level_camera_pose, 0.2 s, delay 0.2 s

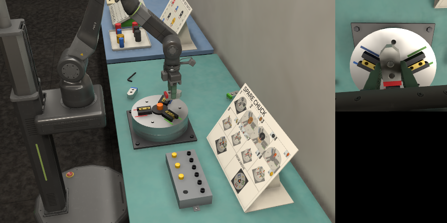R 17 882 1358, 0 100 0, 29 0 -96, 34. Base. Camera 1051, 0 59 81, 100 0 0
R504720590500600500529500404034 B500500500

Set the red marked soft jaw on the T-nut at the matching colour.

R479716583500600500522500402020
